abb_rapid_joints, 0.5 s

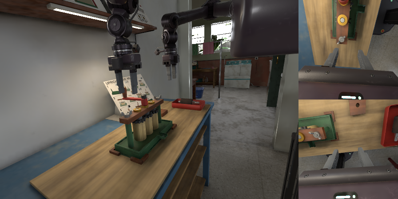R joints 115 51 -118 115 -77 11 155, 430 -225 274, -2 0 -100, -6 -100 0, 50. L joints 113 36 -115 110 -73 14 70, 452 143 279, 0 0 -100, -100 3 0, 50. Torso joints 863. Base. Camera 119 543 376, 51 -82 -26, -86 -50 -8
T_ROB_R: MoveAbsJ [115.0,50.8,-117.9,115.2,-76.8,11.5,155.2], vmax, fine, tool0;
T_ROB_R: g_MoveTo 50.4;
T_ROB_L: MoveAbsJ [113.4,35.6,-115.1,109.7,-73.2,14.0,70.5], vmax, fine, tool0;
T_ROB_L: g_MoveTo 50.2;
Set_torso [863.0];
Set_base [0.0,0.0,0.0];

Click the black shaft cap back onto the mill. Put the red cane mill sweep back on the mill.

T_ROB_R: MoveAbsJ [115.0,50.7,-117.9,115.0,-76.8,11.4,155.0], vmax, fine, tool0;
T_ROB_L: MoveAbsJ [117.9,47.4,-119.8,114.1,-74.8,13.3,62.1], vmax, fine, tool0;
Set_base [-0.2,-0.1,0.0];
